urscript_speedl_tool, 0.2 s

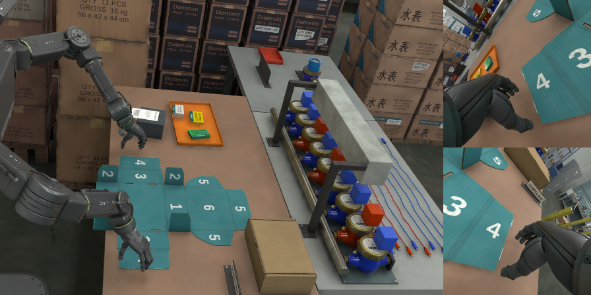R -59 1169 1083, -15 98 -15, 98 13 -13, 60, tips 13 3 105, 18 76 105, 3 76 105, -11 76 102, -23 77 91. L -146 1168 1666, -19 98 10, -90 -14 -41, 61, tips 13 -3 104, 18 -76 105, 3 -76 105, -11 -76 103, -23 -76 91. Base. Camera 2053, 10 55 83, 98 -18 0

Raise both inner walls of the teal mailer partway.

speedl(in_tool([0.000, 0.002, 0.001, 0.00, 0.00, 0.00]), a=5) # right
rq_move(63) # right
set_thumb([0.000, 0.000, 0.000]) # right
set_index([0.000, 0.000, 0.000]) # right
set_middle([0.000, 0.000, 0.000]) # right
set_ring([0.000, 0.000, 0.000]) # right
set_little([0.000, 0.000, 0.000]) # right
speedl(in_tool([0.002, -0.001, 0.000, 0.00, 0.00, 0.00]), a=5) # left
rq_move(64) # left
set_thumb([0.000, 0.000, 0.000]) # left
set_index([0.000, 0.000, 0.000]) # left
set_middle([0.000, 0.000, 0.000]) # left
set_ring([0.000, 0.000, 0.000]) # left
set_little([0.000, 0.000, 0.000]) # left
set_base([0.000, 0.000, 0.00])
